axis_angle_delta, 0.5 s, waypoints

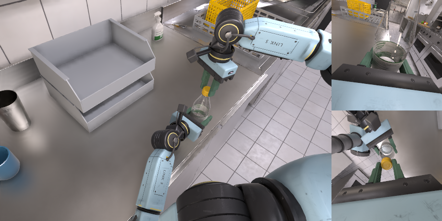R 438 129 249, -1 0 -100, 89 45 -1, 30. L 451 115 108, 68 -72 -17, -73 -69 0, 59. Camera -41 342 698, 65 -12 -75, -7 -99 10

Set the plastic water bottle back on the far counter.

right position: 0.1 -0.1 0.0; rotation: -0.23 -0.71 -0.67 0.7; gripper: 6.0
left position: 0.0 0.1 0.0; rotation: -0.03 0.00 1.00 1.5; gripper: 5.6
